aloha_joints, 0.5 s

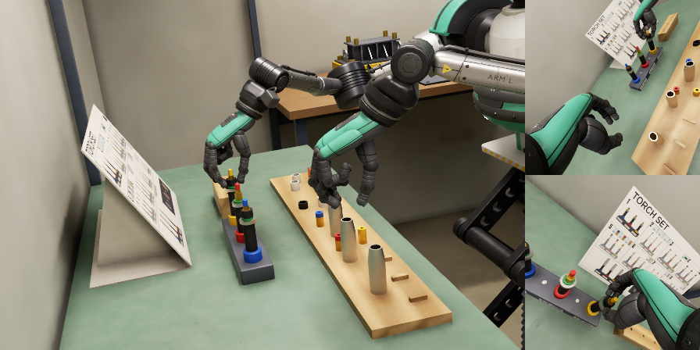R joints 74 23 -56 80 37 -83 45, 648 -89 111, 1 0 -100, 100 -3 1, 20, tips 15 28 124, 24 64 126, 7 63 125, -10 43 56, -22 41 51. L joints 86 73 -66 106 90 -67 2, 522 287 179, 0 0 -100, -87 50 1, 23, tips 15 -27 124, 24 -66 126, 7 -65 126, -10 -40 66, -21 -39 59. Torso joints 251. Base. Camera 774 1106 519, -15 -93 -32, -97 20 -12
[1.500, 1.281, -1.148, 1.843, 1.563, -1.177, 0.033, 0.24, 0.015, -0.027, 0.124, 0.024, -0.066, 0.126, 0.007, -0.065, 0.126, -0.010, -0.040, 0.066, -0.021, -0.039, 0.059, 1.295, 0.401, -0.982, 1.402, 0.645, -1.446, 0.792, 0.21, 0.015, 0.028, 0.124, 0.024, 0.064, 0.126, 0.007, 0.063, 0.125, -0.010, 0.043, 0.056, -0.022, 0.041, 0.051, 0.251, 0.000, 0.000, 0.000]

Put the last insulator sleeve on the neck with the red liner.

[1.500, 1.282, -1.148, 1.844, 1.563, -1.177, 0.033, 0.24, 0.015, -0.027, 0.124, 0.024, -0.066, 0.126, 0.007, -0.065, 0.126, -0.010, -0.040, 0.066, -0.021, -0.040, 0.058, 1.313, 0.397, -0.972, 1.403, 0.654, -1.467, 0.785, 0.31, 0.015, 0.024, 0.124, 0.024, 0.069, 0.126, 0.007, 0.069, 0.125, -0.010, 0.040, 0.062, -0.022, 0.039, 0.056, 0.251, 0.000, 0.000, 0.000]
